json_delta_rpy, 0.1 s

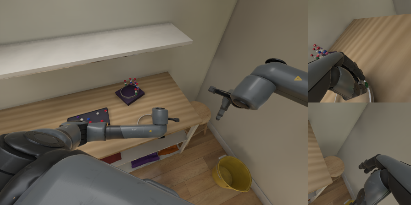R 520 -144 1073, 0 0 -100, 96 -28 0, 96, tips 17 -13 122, 29 106 123, 6 107 125, -18 107 121. L 494 143 836, -7 4 -100, -91 -41 4, 8, tips 16 -34 124, 25 -59 125, 6 -59 125, -13 -41 60. Camera 121 28 1500, 58 23 -78, 36 -93 0

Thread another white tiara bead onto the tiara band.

{"left": {"position": {"x": 0.2, "y": 0.0, "z": -0.4}, "grip": 0.00}}
